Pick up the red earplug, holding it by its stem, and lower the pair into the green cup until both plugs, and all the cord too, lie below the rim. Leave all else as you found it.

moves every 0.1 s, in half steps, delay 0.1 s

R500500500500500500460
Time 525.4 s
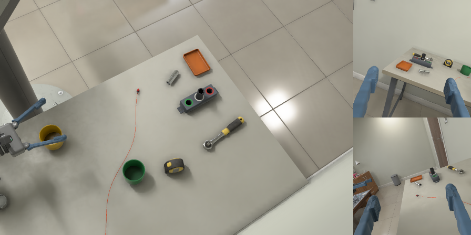C566 R442819381583507556554519418124e321848381 L500834533570507429430489430124e371834580

R504502503498498501460
R509506509493496504460
R525516520483492507460
R539524533475486512460
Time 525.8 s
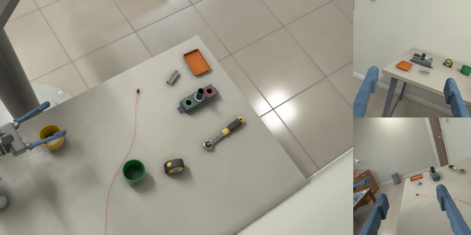C566 R443820382582510557555518418079e321848379 L500834533570507429430489430124e371834580

R551532542467482514460
R556534547461482517460
R556536547461482517476
R556536547461482517500e589470409
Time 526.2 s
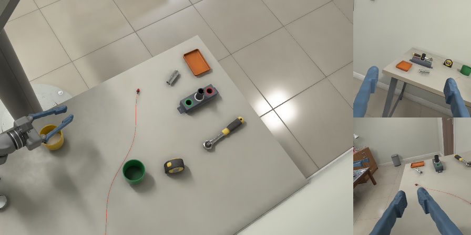C566 R452825390574528561563506422014e329845365 L500834533570507429430489430124e371834580

R555536545461480517500e600468417
R555536545461480517500e613464423
R556536542462480519500e620460431
R556536542462482519500e627458445
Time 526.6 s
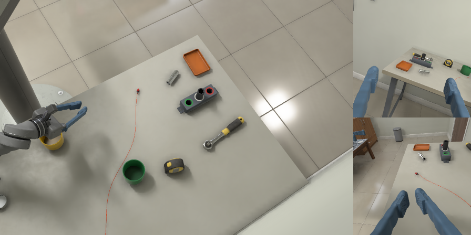C566 R462832398562550561572496430013e346840350 L500834533570507429430489430124e371834580

R556536542460482518500e632458458
R554534543461482517500
R556534542461480517500
R556534542461480517500
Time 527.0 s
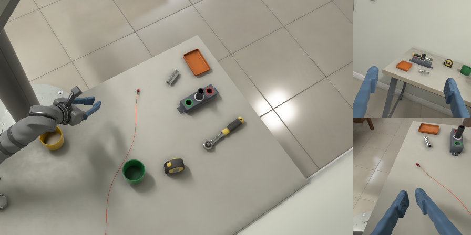C566 R472838406549569553580489441013e369833342 L500834533570507429430489430124e371834580

R556532542461480517500
R554532543461480517500
R554532543461480517500e633430520
R554532543461480517500e630414524
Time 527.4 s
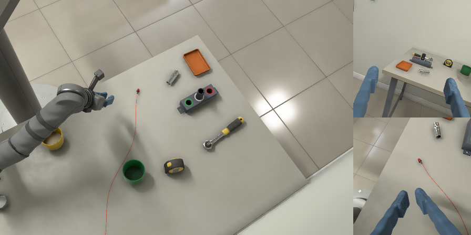C566 R482844413534585540588486455013e394824343 L500834533570507429430489430124e371834580

R555532541461482517500e628402532
R555532541461482517500e624400546
R555532541461480517500e617400563
R556532540462480514500e609408581
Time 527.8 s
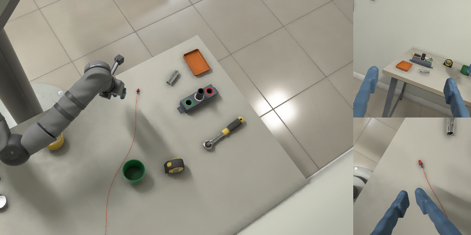C566 R492850421521595522594487469013e417808349 L500834533570507429430489430124e371834580

R556530540462480514500e602412597
R556530540463482516500e592426616
R549524535467484514500
R537518525475488509500
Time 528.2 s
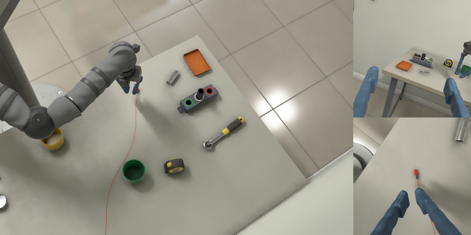C566 R502856428509600501598491484013e436792365 L500834533570507429430489430124e371834580

R521508513486492503500
R510504506
hold
R499500503500500500500
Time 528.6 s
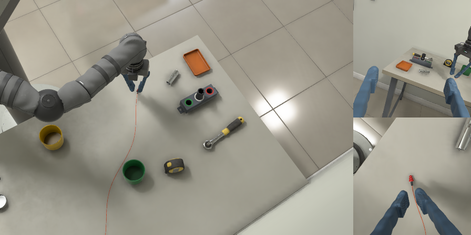C566 R506858431506600492599493489013e442787378 L500834533570507429430489430124e371834580

hold
hold
R501514497500502500500
R503534496500504500500
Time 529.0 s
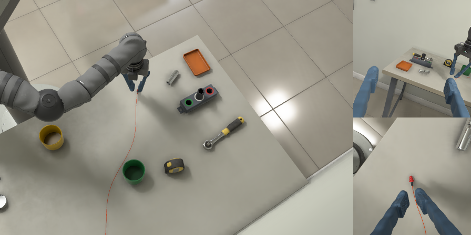C566 R506858431506600492599493489013e442787378 L500834533570507429430489430124e371834580

R504550495500506500500
R504556495500508500500e498522508
R503550494e497514506
R502538495499504498500
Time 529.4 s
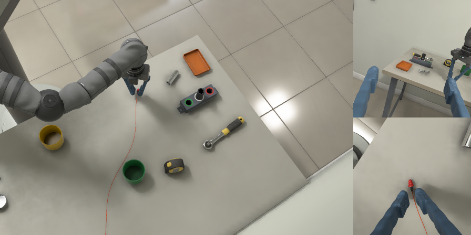C566 R506866430505600492599494485013e441791379 L500834533570507429430489430124e371834580

R501522497
R500510500500502500500
hold
hold
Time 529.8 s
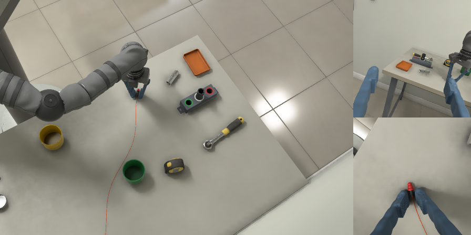C566 R506870430505600492598493483013e441793380 L500834533570507429430489430124e371834580

R500502500
hold
R500504500
hold
hold
R499504498500500500487
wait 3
R502502499
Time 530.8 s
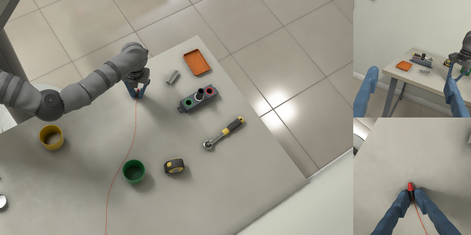C566 R506871430505600492598494483004e441793380 L500834533570507429430489430124e371834580

hold
hold
hold
hold
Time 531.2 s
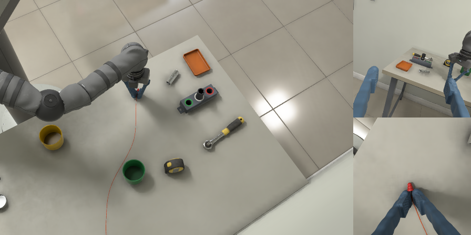C566 R506871430505600492598494483003e441793380 L500834533570507429430489430124e371834580

hold
hold
hold
R500502500
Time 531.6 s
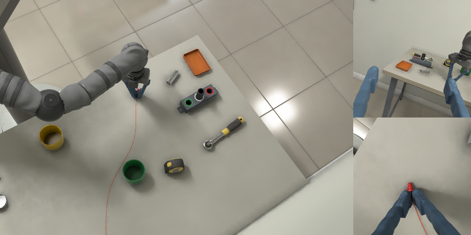C566 R506871430505600492598493483003e441793380 L500834533570507429430489430124e371834580

hold
hold
hold
hold
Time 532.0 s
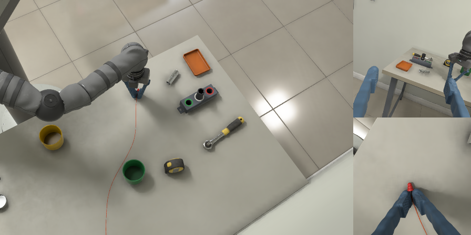C566 R506871430505600492598493483003e441793380 L500834533570507429430489430124e371834580

hold
hold
hold
hold
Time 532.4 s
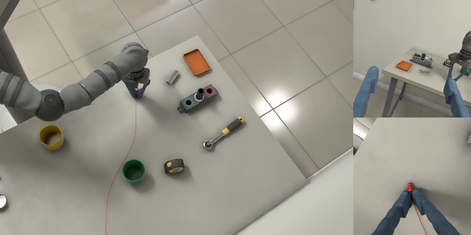C566 R506871430505600492598493483003e441793380 L500834533570507429430489430124e371834580

hold
R498482480501502497500
R495462457502506495500
R493436430506512490500
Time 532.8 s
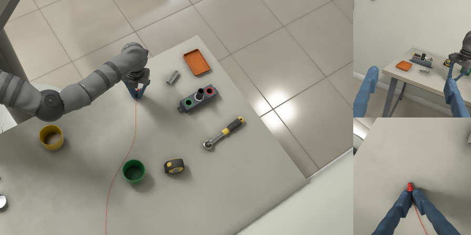C566 R506870429506600492598493483003e441793379 L500834533570507429430489430124e371834580

R492422415509516488500
R494412407512520484500
R495408404514524483500
R498406405514526481500e438478402
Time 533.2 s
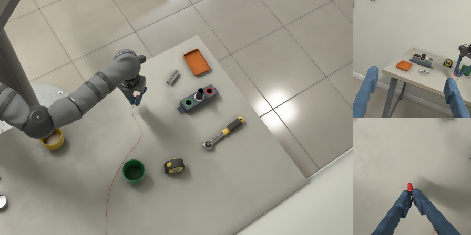C566 R505859417512599495596487475003e435787362 L500834533570507429430489430124e371834580

R498406405514526481500
R499406407513526479500
R500402409513528479500
R501400412513528479500
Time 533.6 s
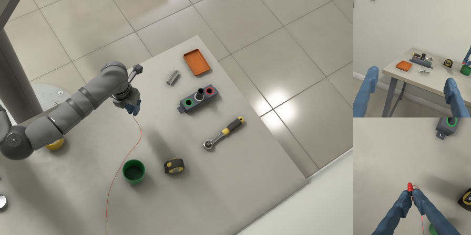C566 R505841398526597501588477457003e424783345 L500834533570507429430489430124e371834580

R502396414513526479500
R503394418513526479500
R503390423513526479500
R502388426513528479500
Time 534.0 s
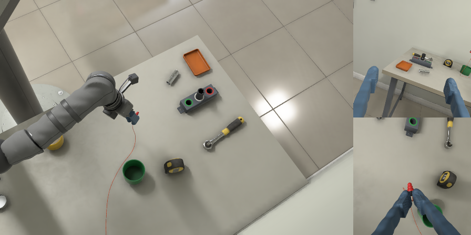C566 R505822383539592504576471441003e412778333 L500834533570507429430489430124e371834580

R502384430513526479500e457478469
R502384435513526479500
R503380439513526479500
R504378445513528479500
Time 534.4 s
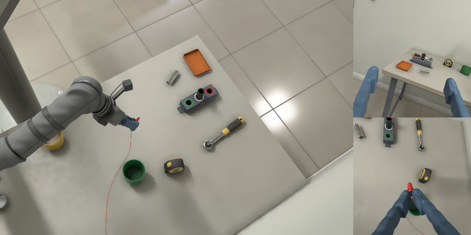C566 R505802370551586504561467427003e404774327 L500834533570507429430489430124e371834580

R503374448513528479500
R502374453513528479500
R502372458513526479500
R503370464514526476500
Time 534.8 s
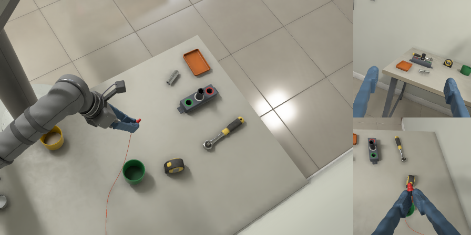C566 R506779360562578502543467416003e400767325 L500834533570507429430489430124e371834580

R505368468514526476500
R502374471513528479500
R503380476513528479500
R502392483513528479500
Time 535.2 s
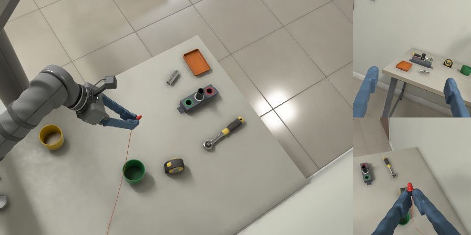C566 R506759355571570498526470408003e399760324 L500834533570507429430489430124e371834580

R502402487512526477500
R501412490512526477500
R501422490512526477500
R502432492512528477500e500474504
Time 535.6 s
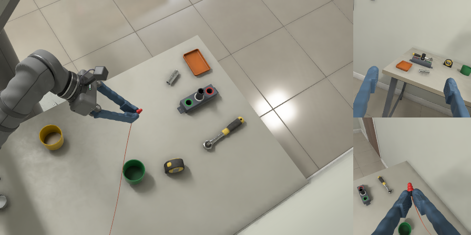C566 R507738352580559490505477403003e400754326 L500834533570507429430489430124e371834580

R502438495512528477500e495470503
R502448495513526479500e489468501
R500454496513524479500e487468501
R500462496513522482500e487470501
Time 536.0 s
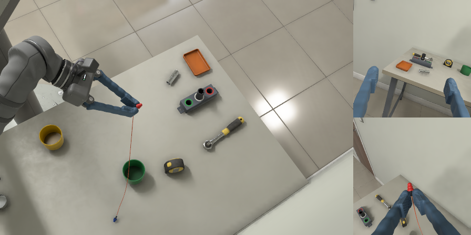C566 R507727350585549480485486402003e400749327 L500834533570507429430489430124e371834580

R499468498511520483500e489472501
R501472497508516486500e492476502
R501474497507514487500e493476504
R499472498506512490500e494472506
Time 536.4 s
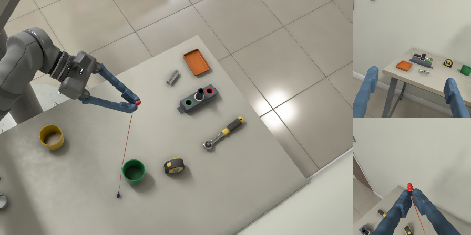C566 R507720350586542472472495404003e398744327 L500834533570507429430489430124e371834580

R499468498505510493500e493466508
R499460498e495464512
R500454500503504496500e496460514
R500450500e494458515
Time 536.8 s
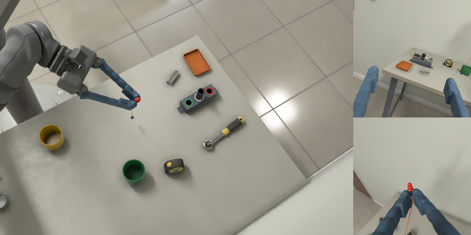C566 R507715349587539468466499406003e397738328 L500834533570507429430489430124e371834580

R500452500e497462515
R499456498
R500464500
R500468500
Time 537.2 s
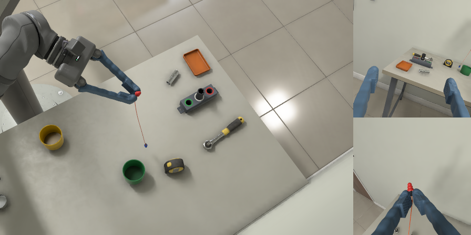C566 R507706349587538467465500406003e396731331 L500834533570507429430489430124e371834580

R500472500
R499474498
R500474500
R500474500
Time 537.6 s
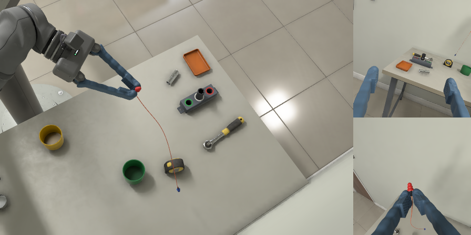C566 R507701349587538468465500406003e397728333 L500834533570507429430489430124e371834580

R500476500
R500484500
R500492500
hold
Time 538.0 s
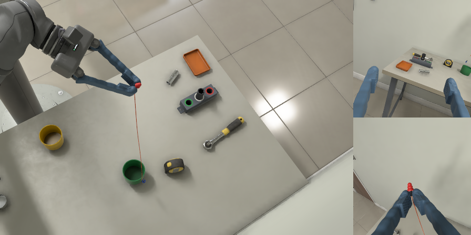C566 R507697349587538468465500406003e398726334 L500834533570507429430489430124e371834580

hold
hold
hold
hold
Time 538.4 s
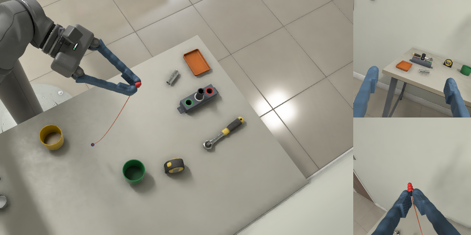C566 R507697349587538468465500406003e398726335 L500834533570507429430489430124e371834580

hold
hold
hold
hold
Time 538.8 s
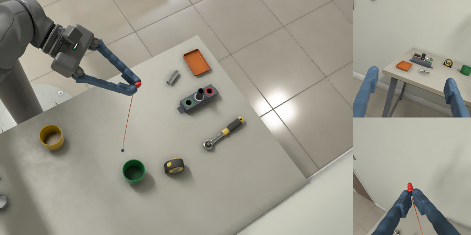C566 R507697349587538468465500406003e398726335 L500834533570507429430489430124e371834580

hold
hold
hold
hold
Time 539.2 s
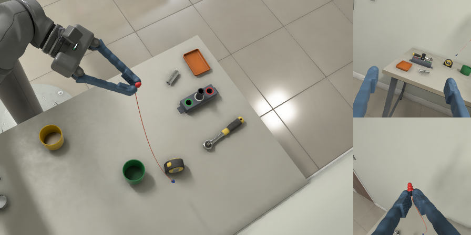C566 R507697349587538468465500406003e398726335 L500834533570507429430489430124e371834580

hold
hold
hold
hold
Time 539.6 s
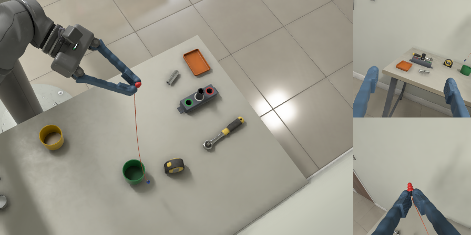C566 R507697349587538468465500406003e398726335 L500834533570507429430489430124e371834580

hold
hold
hold
hold
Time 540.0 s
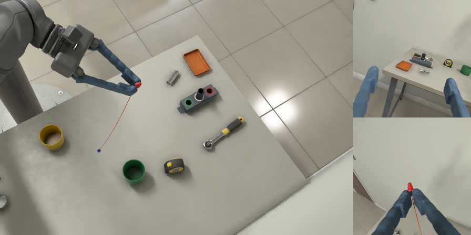C566 R507697349587538468465500406003e398726335 L500834533570507429430489430124e371834580

hold
hold
hold
hold
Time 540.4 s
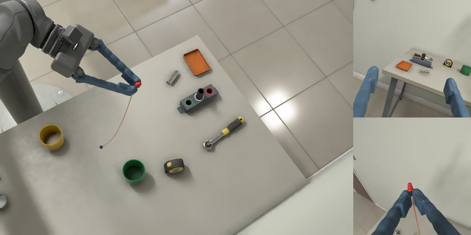C566 R507697349587538468465500406003e398726335 L500834533570507429430489430124e371834580

hold
hold
hold
hold
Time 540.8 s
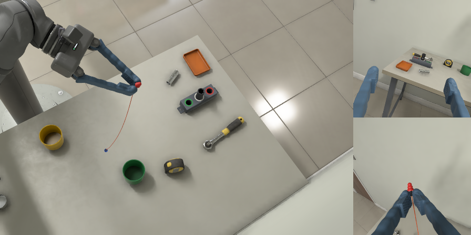C566 R507697349587538468465500406003e398726335 L500834533570507429430489430124e371834580

hold
hold
hold
hold
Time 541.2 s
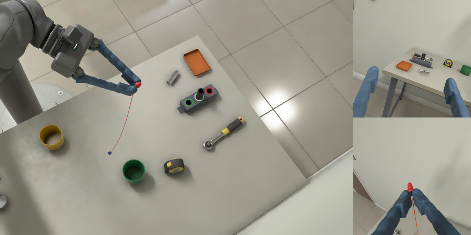C566 R507697349587538468465500406003e398726335 L500834533570507429430489430124e371834580

hold
hold
hold
hold
